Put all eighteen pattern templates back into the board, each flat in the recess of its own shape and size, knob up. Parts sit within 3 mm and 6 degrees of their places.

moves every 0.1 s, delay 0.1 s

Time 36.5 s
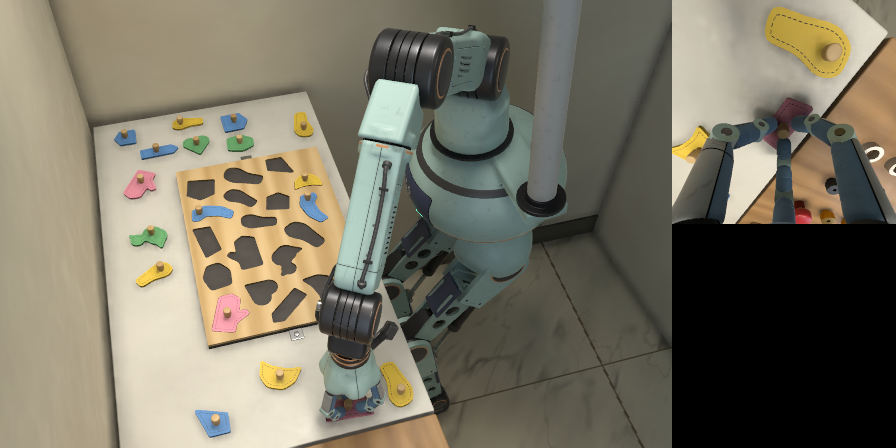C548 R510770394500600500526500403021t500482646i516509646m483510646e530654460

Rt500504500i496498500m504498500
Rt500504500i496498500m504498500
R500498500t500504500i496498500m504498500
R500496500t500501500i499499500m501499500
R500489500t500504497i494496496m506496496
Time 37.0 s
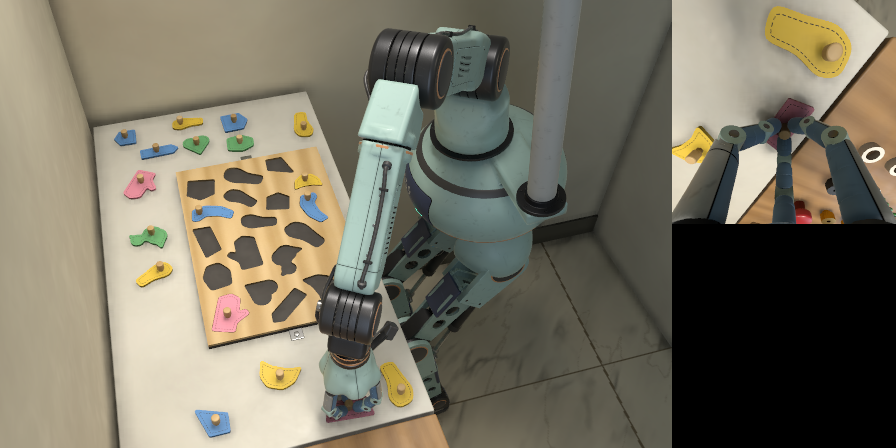C548 R510770394500600500526500403011t500488647i512507647m488508647e530654460

R499481502500501500500t500508495i489493493m511493493
R494475509500504500500t500510495i487492492m513492492
R486476518500507500500t500510495i488493493
R474483533500513500500
R465491546501519500500
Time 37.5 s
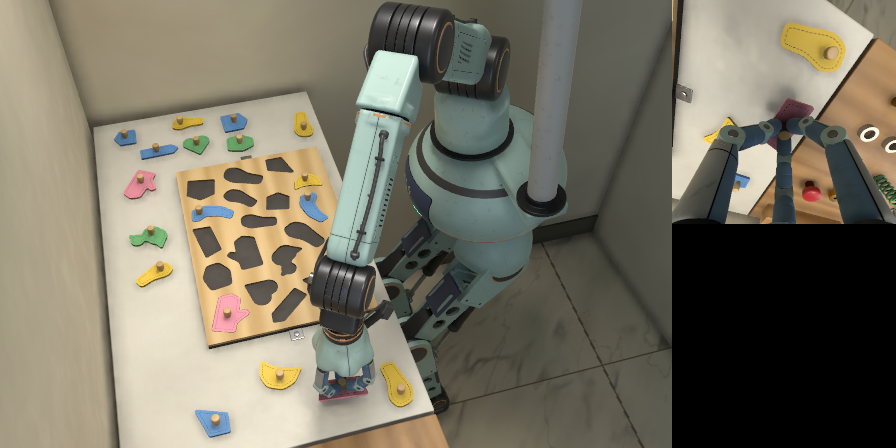C548 R505760400500600500518500402009t500488646i511506646m489507646e530647465

R460496553501522500500
R459499553500522500500
R458500554500523500500
R459500554501523500500
R460500553501522500500
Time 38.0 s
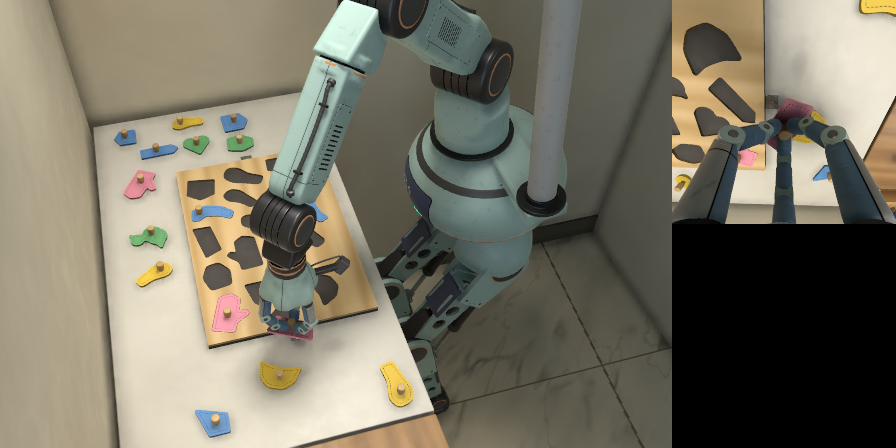C548 R483758428500600499477499403009t500488646i511506646m489507646e521638481

R459500554501522500500
R458500555501523500500
R459500553501522501500
R458500553501522501500
R459500553500522500500
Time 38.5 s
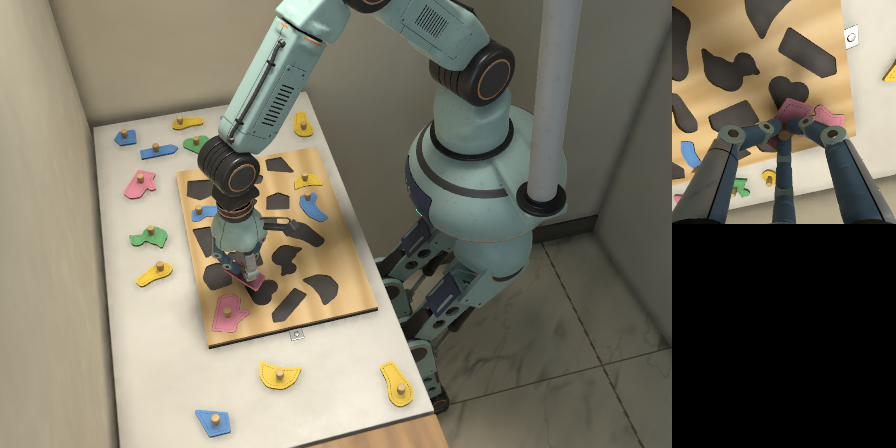C548 R461758458500600500439500421009t500488646i511506646m489507646e512636495

R460503552500522500500
R462506549501521501500
R472511537501516501500
R483515522501509501500i487494492
R492515511501504500500
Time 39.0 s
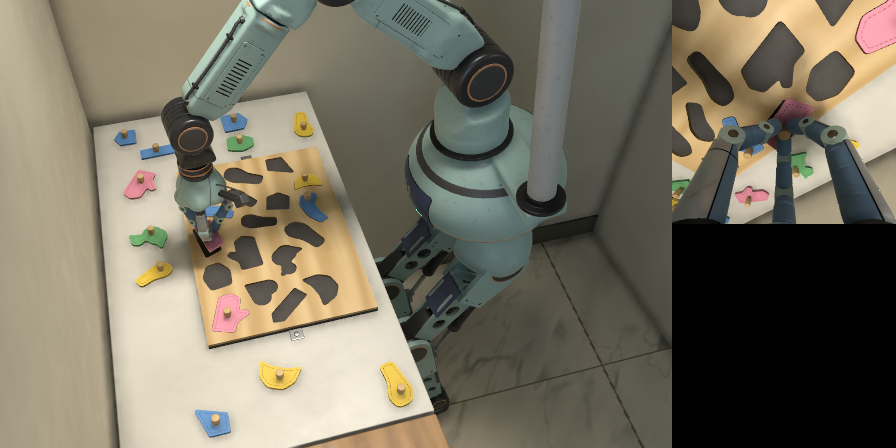C548 R442762482500600499415500447009t500488646i511506646m489507646e503639506

R497512504
R500506500500500501500
hold
R500500499
hold
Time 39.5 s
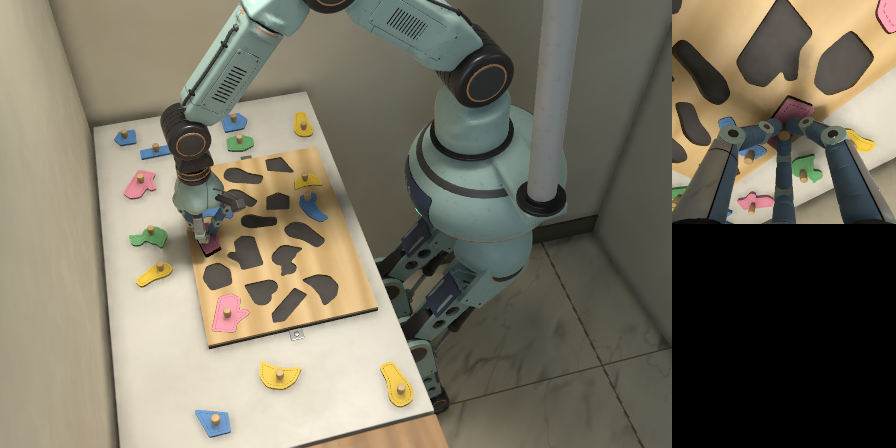C548 R441766484500600500414500449008t500488646i510506646m489506646e500642507

hold
R500502500
R500505500500501500500
R500506500
R500506500
R500505500
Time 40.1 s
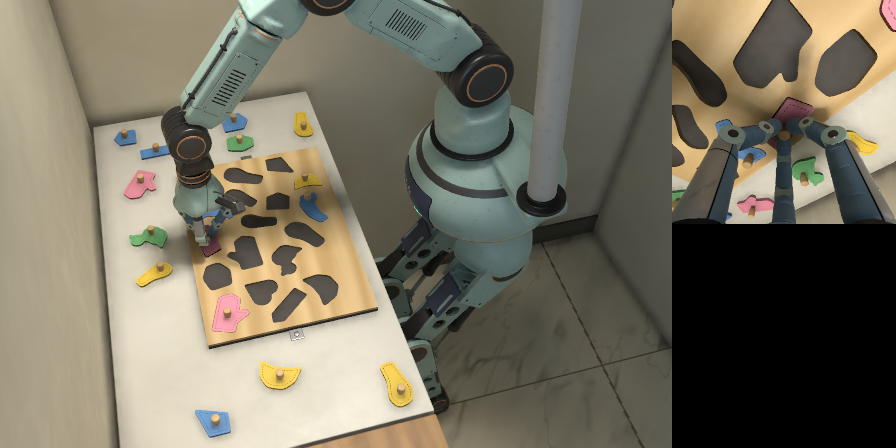C548 R441768484500600500414500449008t500488646i510506646m489506646e499643506

R500504500
R500502500i488494493
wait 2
Rt500505498i494497497m506496497
R500500500t500500501i499500500m501500500
Rt500498500i502501500m498501500
R500499500t500496500i503502500m497502500
R500495500t500491500i508504500m492504500
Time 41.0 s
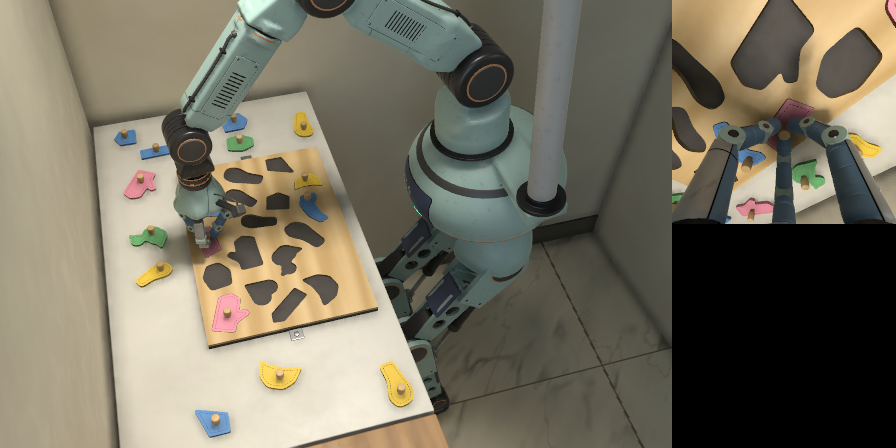C548 R441769484500600500414500449011t500487647i511507646m488507646e498644506

R500489500t500491500i508504500m493504500
R498482498500502500500i506503500m495503500
R495478495500507500500
R485483487500517500500
R475492479500528499500
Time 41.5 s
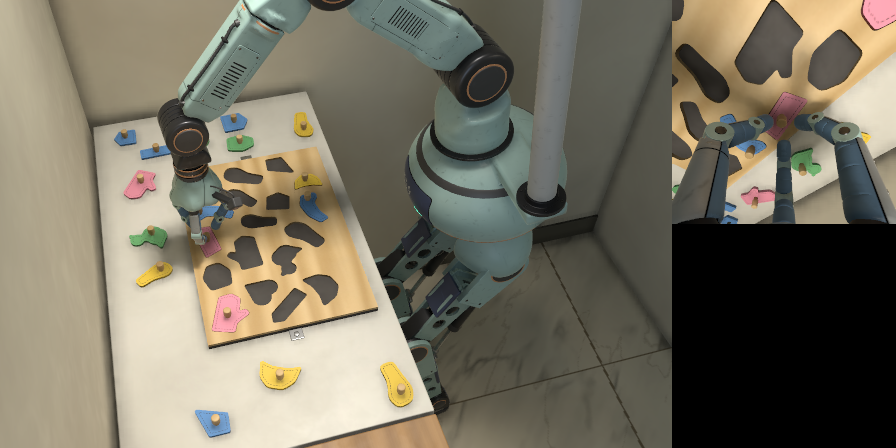C548 R440762483500600500412500453030t500477646i520511646m480511646e501641507

R467499473500536499500
R464504471500539500500
R469509475500534501500
R477512481500526501500
R487511489500516501500
